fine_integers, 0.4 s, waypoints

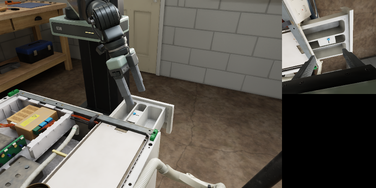R 479 534 71, -1 37 -93, -100 0 1, 84. Camera 1009 766 426, -79 -32 -52, -39 92 2
47921,53372,7142,-20141,20247,3936,8374

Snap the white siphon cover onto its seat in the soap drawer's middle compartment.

done
